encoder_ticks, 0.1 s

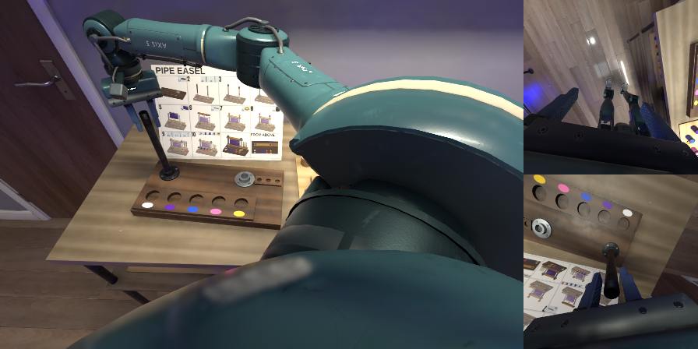R joints 87 39 -83 61 -95 93 53, 590 -312 223, 0 0 -100, 51 86 0, 32. L joints 105 49 -84 118 -73 100 -109, 376 180 337, 0 0 -100, 0 -100 0, 110. Torso joints 494. Base. Head -56 48. Camera 73 -65 580, 37 -55 -74, -83 -56 0
3035,2487,1102,2742,972,3104,2649,32,3240,2609,1087,3389,1212,3187,803,110,494,0,0,2048,1412,2596

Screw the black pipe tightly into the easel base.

3035,2486,1102,2741,972,3103,2646,32,3240,2608,1088,3389,1212,3187,803,110,494,0,0,2048,1412,2596
